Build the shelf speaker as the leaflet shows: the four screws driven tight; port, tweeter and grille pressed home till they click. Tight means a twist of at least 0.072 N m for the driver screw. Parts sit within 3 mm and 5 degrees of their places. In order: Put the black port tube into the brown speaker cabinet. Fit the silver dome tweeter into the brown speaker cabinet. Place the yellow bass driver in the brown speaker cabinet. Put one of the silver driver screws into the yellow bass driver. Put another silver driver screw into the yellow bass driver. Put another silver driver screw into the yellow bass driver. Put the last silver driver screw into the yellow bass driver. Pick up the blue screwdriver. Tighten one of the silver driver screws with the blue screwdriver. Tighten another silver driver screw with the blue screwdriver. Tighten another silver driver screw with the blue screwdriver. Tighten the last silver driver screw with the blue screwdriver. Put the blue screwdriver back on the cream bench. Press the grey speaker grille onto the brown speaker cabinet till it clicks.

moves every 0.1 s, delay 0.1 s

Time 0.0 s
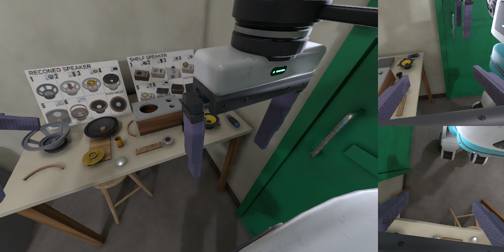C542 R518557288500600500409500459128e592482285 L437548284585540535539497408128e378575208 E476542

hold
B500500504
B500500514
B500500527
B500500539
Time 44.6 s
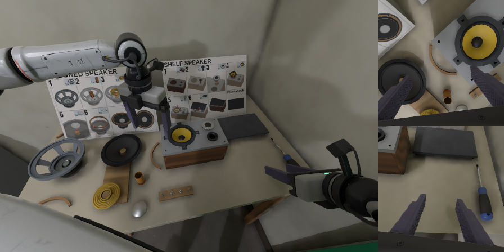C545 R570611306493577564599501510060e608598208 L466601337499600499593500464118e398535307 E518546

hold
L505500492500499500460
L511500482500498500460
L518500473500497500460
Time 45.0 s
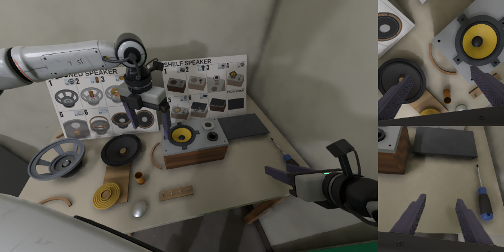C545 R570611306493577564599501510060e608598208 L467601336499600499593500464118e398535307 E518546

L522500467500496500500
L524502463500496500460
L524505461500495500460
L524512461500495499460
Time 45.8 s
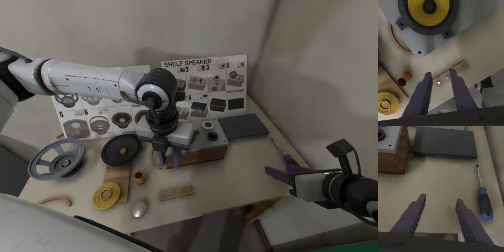C545 R570611306493577564599501510060e608598208 L486609306499600500597501477027e412537315 E518546

L513533480500496499500
L509530486500497500500
L506526491500497499500
L503520495
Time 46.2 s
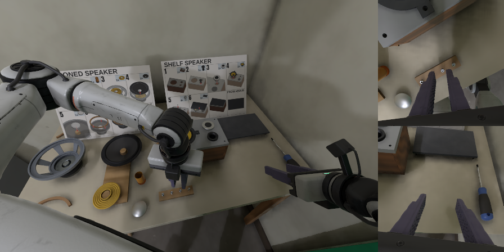C545 R570611306493577564599501510060e608598208 L492624297499600500599501483022e421545318 E518546

L501514498500499500500
L500507500
hold
hold
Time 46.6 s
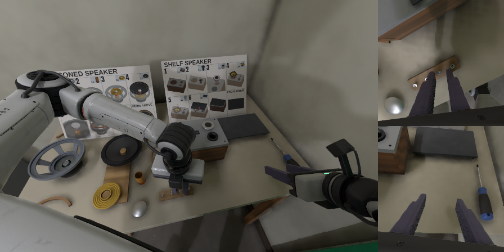C545 R570611306493577564599501510060e608598208 L493630296500600500599500485022e422549318 E518546

L499503502
L498507504500499499500
L498507503
L500504501
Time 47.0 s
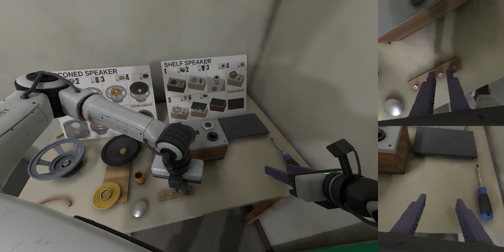C545 R570611306493577564599501510060e608598208 L492632297500600500599500486022e421550317 E518546

hold
hold
L500500500500500500478
hold
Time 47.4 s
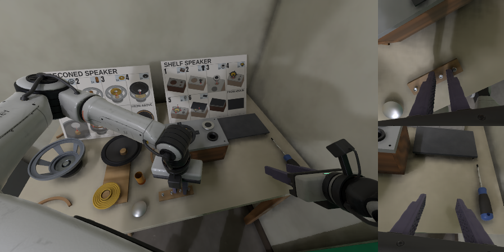C545 R570611306493577564599501510060e608598208 L492633297501600500599499486022e421551317 E518546

hold
hold
L500499500
L500491501
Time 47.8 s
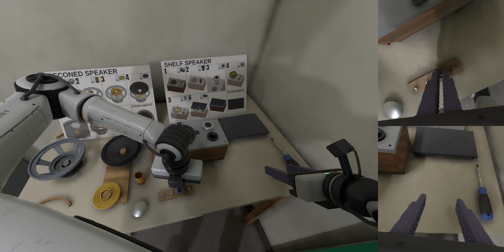C545 R570611306493577564599501510060e608598208 L492633297501600500599499486007e421551317 E518546

L501482503500499500500
L503472510500498500500e500483501
Re500500500 L505464516500496500500e500477502
L507458522500495500500
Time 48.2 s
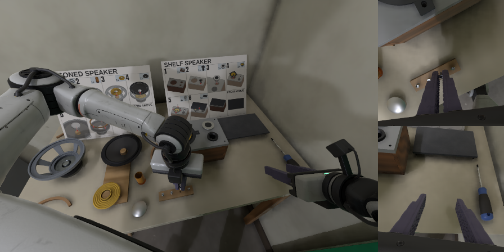C545 R570612306493577564599501510060e608598207 L493626299501600500599499488007e420547317 E518546

L508457526500494501500
L510459531500494501500
L512466535500494500500
L514476541500494500500
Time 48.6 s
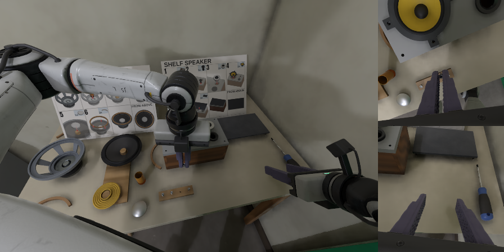C545 R570611306493577564599501510060e608598208 L496607310500600500600500496007e422537318 E518546

L515485546500495500500
L516493547501495500500
L515499545502495500500
L512504539502496500500
